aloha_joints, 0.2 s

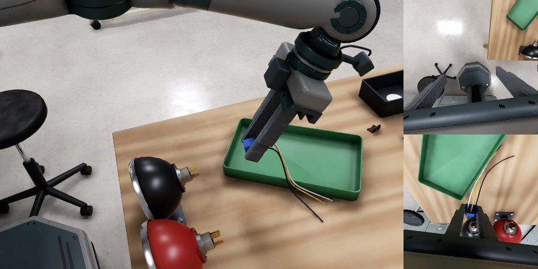R joints 89 -1 101 44 72 107 -22, 662 -427 111, -43 17 -89, -36 -93 0, 29. L joints 118 14 -87 93 -62 97 -98, 522 -18 398, 0 0 -100, 0 -100 0, 128. Torso joints 742. Camera 427 -816 563, 26 69 -68, 91 -42 -8
[2.068, 0.236, -1.523, 1.627, -1.078, 1.698, -1.706, 1.00, 1.562, -0.011, 1.762, 0.762, 1.264, 1.874, -0.392, 0.23, 0.742]

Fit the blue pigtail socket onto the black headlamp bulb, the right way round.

[2.068, 0.236, -1.523, 1.627, -1.078, 1.698, -1.706, 1.00, 1.544, -0.022, 1.744, 0.732, 1.210, 1.897, -0.515, 0.15, 0.742]
